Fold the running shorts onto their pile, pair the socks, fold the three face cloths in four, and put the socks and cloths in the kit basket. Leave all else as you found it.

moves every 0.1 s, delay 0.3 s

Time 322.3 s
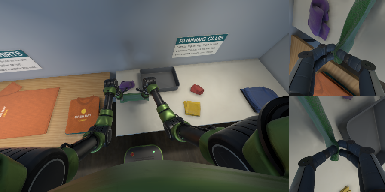C561 R501713374498589545529457586001t500492642i512509645m488510645e539647283 L448713371498589545539542418001t500508641i512489645m488490644e442647274

hold
hold
hold
hold
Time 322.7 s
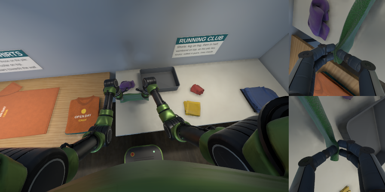C561 R501713374498589546529457586001t500492642i512509645m488510645e539647283 L448713371498589545539542418001t500508641i512489645m488490644e442647274

hold
hold
hold
R501503494 L501503493501499500500
R502507488501500500500 L502508487502499501500
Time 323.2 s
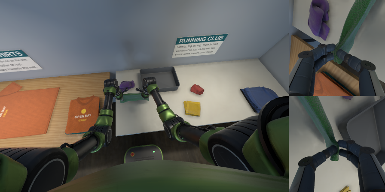C561 R501713374498589546529457586001t500492642i512509645m488510645e539647283 L448713371498589545539542418001t500508641i512489645m488490644e442647274

R504513480502500501500 L503513479503500501500
R504516474503500501500 L504517474504500501500
R504519470504500501500 L504518471504500500500
R504519470505500501500 L504519470505500500500
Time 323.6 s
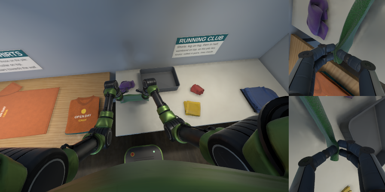C561 R501714371498589546529457585001t500492642i512509645m488510645e539648281 L448714368497589546539544419001t500508641i512489645m488490644e442648271

R504519470506500501500 L503519470506500500500m500520490
R503519470506500501500 L502520470507500501500
R502519470507500501500 L502520470507500501500
R502519469508500500500 L502519470507500501500
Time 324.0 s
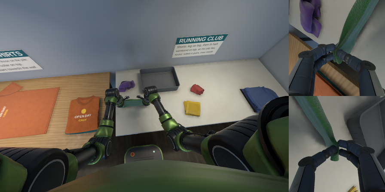C561 R502721362497586550529453583001t500492642i512510645m488510645e543651271 L449721359497586551539548421001t500508641i512489645m488490644e442652261

R502519469508500500500 L502519469508500500500
R502519469508500500500 L502519469508500500500
R502519470507500501500 L502519469507500500500
R502519470507500501500 L502519470507500500500
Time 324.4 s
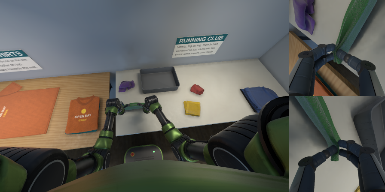C561 R503728352496582558530446579001t500492642i512510645m488510645e547654259 L450728349496581558538555426001t500508641i512489645m488490644e442654247

R502520470507500501500 L502519470507500501500
R502520470507500501500 L502520471507500501500
R502518472506500501500 L502518473506500500500
R502515475505500500500 L502516475506500500500
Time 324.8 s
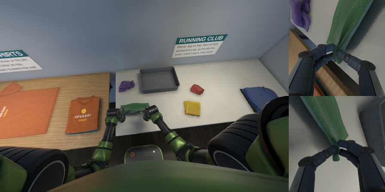C561 R504735342496576565530439573001t500492642i512510645m488510645e552654250 L450735339496576565538561431001t500507641i512489645m488490645e441654235

R502512480504500500500 L501512480
R501510485503500500500 L501510484503500500500
R501506491
L500503495
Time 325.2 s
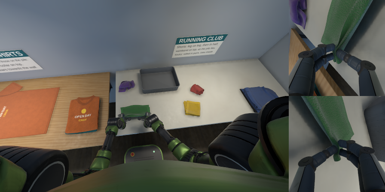C561 R504741333496571570530434569001t500492641i512510645m488510645e557653243 L451742330496571571538567436001t500507641i512489645m488490645e440653225

L500500499
hold
hold
hold
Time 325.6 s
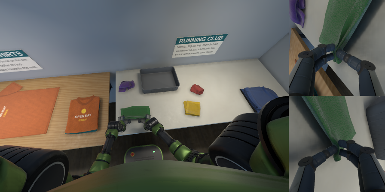C561 R504743330496570572530433567001t500492641i512510645m488510645e559653241 L451744327496569572538568437001t500507641i512489645m488490645e440652222

hold
L501499500
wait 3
R500501498499500500500 L500501498499500500500
R500503497497500500500t500521488i500481490m500480490 L500502497497500500500t500480489i500520490m500519491
R500504496495499500500t500518491i500484492m500483492 L500503496495500500500t500482490i500519491m500518492
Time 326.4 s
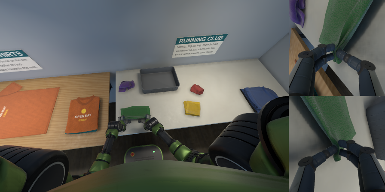C561 R504743330496570571530433567001t500492641i512510645m488510645e559653241 L451743327496569572538568437001t500507641i512489645m488490645e440652222

R500503497495499500500t500516492i500485493m500485493 L500503497494500500500t500483491i500518491m500517492
R500502498495500500500t500511496i500490496m500489496 L500502498495500500500t500488495i500513494m500512495
R500501499496500500500t500499501i500500499m500500499 L500501499496500500500t500501501i500502499m500501499
Rt500490503i500507501m500507501 L500499499497500500500t500510504i500494501m500494501
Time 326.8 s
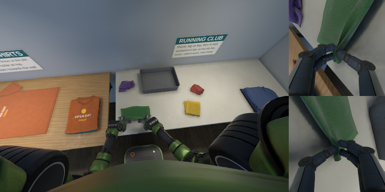C561 R504744329496573569530435570001t500492642i512510645m488510645e559653242 L451744326496572569538565434001t500507641i512489645m488489645e440652223

R501499500498500500500t500489503i500508501m500508501 Lt500513504i500492501m500492501
R501498500t500486503i500511502m500511501 L500498500498499500500t500515504i500490501m500490501
R500497500498500500500t500493501i500506501m500506500 L500498500t500508502i500494501m500494501
R500497500t500494500i500506500m500506500 L500497501498500499500t500506500i500495500m500494500
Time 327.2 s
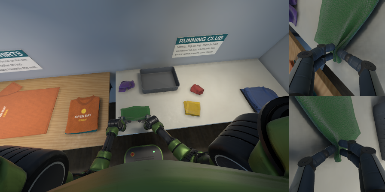C561 R504745329495575566530438573006t500489643i512512645m488512646e558653243 L451745326496575566538562431006t500510642i512487646m488487646e440653225

R500496500498500499500t500497500i500504500m500504500 L500496500498500499500i500496500m500496500
R500493499495500499500t500496500i500505500m500505500 L500493499495500499500t500504500i500495500m500495500
R500489498493500499500t500496500i500504500m500504500 L501489497493500500500t500503500
R500483496490500500500t500496500i500504500m500504500 L501483496490500500500t500503500i500496500m500497500
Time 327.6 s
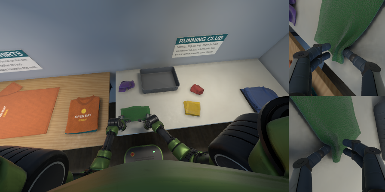C561 R504744329495577564530440574027t500477645i512521647m488521646e557653243 L451744326496577564538560430028t500523646i512479647m488479647e440653225

R501478495488500499500t500496500i500504500m500504500 L501478495488500500500t500504500i500496500m500496500
R500474498487500499500t500496500i500504500m500504500 L500474498487500499500t500504500i500496500m500496500
R500474502487500499500t500496500i500504500m500504500 L500474502487500499500i500497500m500496500
R500477506489500499500t500497500i500504500m500503500 L500477507489500499500t500503500i500497500m500497500
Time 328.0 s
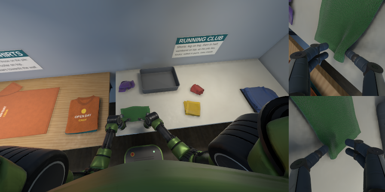C561 R504740328496583556529447580038t500472645i512527647m488527646e557654244 L451740325496583556539553425037t500528646i512473647m488473647e440653227

R500481509491500499500t500497500i500504500m500503500 L499481509491500499500t500503500i500497500m500497500
R500485509493500499500 L499485509493500500500t500503500i500497500
R500489507495500500500m500502500 L499489507495500500500m500498500
R500493503 L500493503497500500500
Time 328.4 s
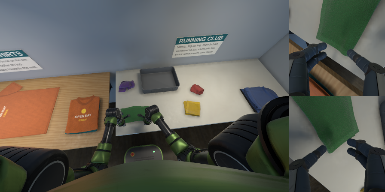C561 R504732329497590543529459587046t500468645i512531647m488531646e554654247 L451732326497590543539541418045t500532646i512469647m488469647e441654232

hold
hold
hold
R500500500
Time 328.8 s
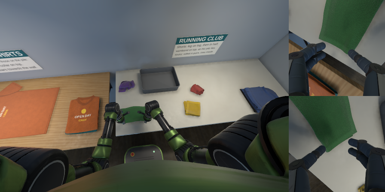C561 R504728331497593538529465589050t500466645i512533647m488533646e552654250 L451728328497593538539536415049t500534646i512467647m488467647e441654237

R500500500500501500500t500499500i500501500m500501500 L500500500
R499500501499504501500 L498499501500498499500
R497500501497507503500t500497500i500503500m500503500 L495498502500495498500
R495500503496512504500i500502500 L492497504500492497500
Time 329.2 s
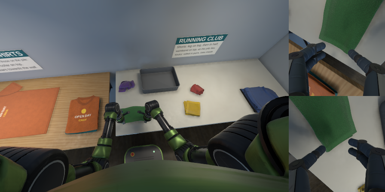C561 R504728331497593538529465589050t500466645i512533647m488533646e552654251 L451728328497593538539536415050t500534646i512467647m488467647e441654237

R494500504495515506500t500497500i500503500m500503500 L489496506500490497500
R492501504494518506500 L487495508501489497500
R491501504494518506500t500497500i500503500m500503500 L487495508501489496500
R490502505494519506500 L487495508501489496500
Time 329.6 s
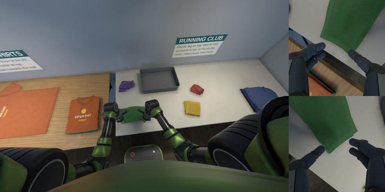C561 R503728332498594535539469587054t500464645i512535647m488535646e551654252 L449727329497593537546534418050t500534646i512467647m488467647e441654238

R490502505494519506500t500497500i500503500m500503500 L488495509500489496500t500499500i500501500m500501500
R489502505495519505500 L488496509500489496500
R488502505495519505500t500498500i500502500m500502500 L488496509500489496500
R487503504494518504500 L487497509501489496500
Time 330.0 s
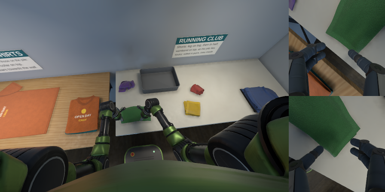C561 R500729334498596528560479577060t500461645i512538647m488538646e549654255 L444726332497593537558532425050t500534646i512467647m488467647e442654239

R486504504494519504500i500501500 L487496510501489496500t500499500i500501500m500501500
R485505505495519504500 L488497510501490497500
R484506505495519503500 L489497509500491497500t500499500
R482507505494519503500 L490497509500491497500
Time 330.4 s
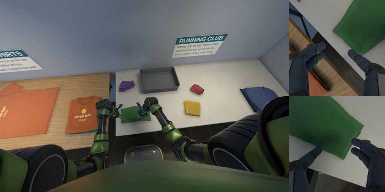C561 R496730335498597523576487564063t500459645i512540647m488540646e548654258 L441725336496593537568529433048t500533646i512468647m488468647e441654242

R481507506494519502500t500499500i500501500m500501500 L490497509501491496500t500499500i500501500m500501500
R481510506494519502500 L490498510501492497500
R481512506494519502500 L489498510501492497500
R481516504493519502500 L489498512500491497500
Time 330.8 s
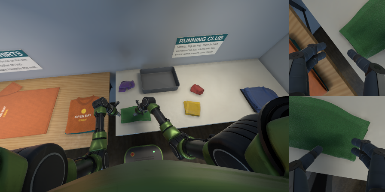C561 R489733337499599515590494542064t500459645i512540646m488540646e545653263 L436724340496593537578526443047t500532646i512468647m488468647e441654245

R483520504493518501500 L489498513501490496500
R488523502494514500500 L490498512501491496500
R494524501496509499500 L492499510501493497500
R497521499497504498500 L495499507500495498500
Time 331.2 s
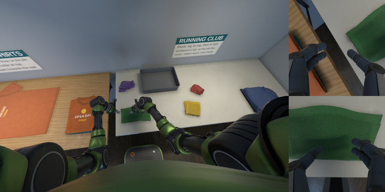C561 R482738339500600506598499520065t500458645i512540646m488540646e541652269 L432723344496593537585523452046t500532646i512469647m488469647e440654248

R499516499498502498500 L497499505500497499500
R500509499
L500499500500499500500
hold
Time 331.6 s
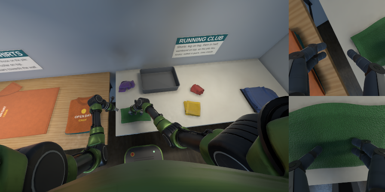C561 R480746340502600500600498509065t500458645i512540646m488540646e537650275 L429723348496593537589520460046t500532646i512469647m488469647e438653251

hold
hold
Rt500503500i500498500m500498500
Rt500509500i500493500m500493500
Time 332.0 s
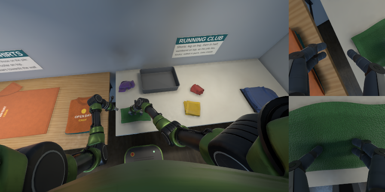C561 R479747340502600500600498509065t500459645i512541646m488541646e535649278 L429723348496593537590520461046t500532646i512469647m488469647e438653253

Rt500515498i500489499m500489499
Rt500515498i500488499m500488499
Rt500514497i500487498m500488498
Rt500508499i500491499m500492499
Rt500504500i500495500m500495500
Rt500498502i500500501m500500501
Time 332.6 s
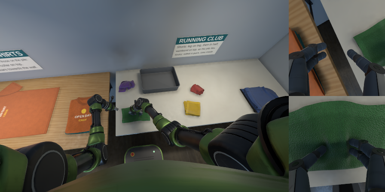C561 R479747340503600500600497509046t500470644i512533646m488533646e535649278 L429723348496593537590520461046t500532646i512469647m488469647e438653253

Rt500492502i500505501m500505501
Rt500488502i500508501m500508501
Rt500488502m500508502
Rt500489502i500507502m500507502
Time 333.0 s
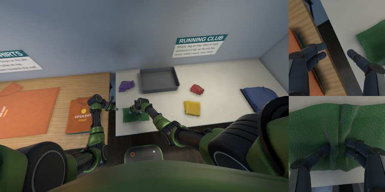C561 R480747340503600500600497509032t500477643i512526645m488526645e535649277 L429723348496593537590520461046t500532646i512469647m488469647e438653252

Rt500491501i500506501m500506501
Rt500492501i500505501
Rt500498500i500501500m500501500
Rt500508499i500494499m500493499
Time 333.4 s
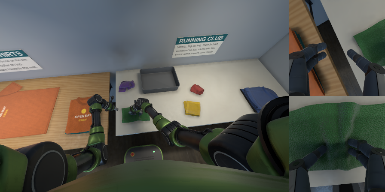C561 R479747340503600500600497509049t500467645i512533646m488533646e535649278 L429723348496593537590520461046t500532646i512469647m488469647e438653253

Rt500519496i500486497m500485497
Rt500529492i500478495m500478495
Rt500526491i500479495m500479495
Rt500514496i500487498m500487498
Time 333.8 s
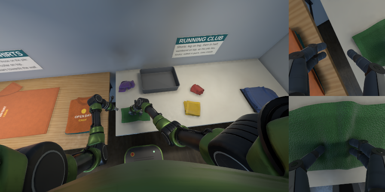C561 R479747340502600500600498509050t500466645i512533646m488533646e535649278 L429723348496593537590520461046t500532646i512469647m488469647e438653253

Rt500502501i500495500m500495500
Rt500500502i500498501m500497500
Rt500495503i500503502m500502501
R501501499t500489504i500509503m500508503
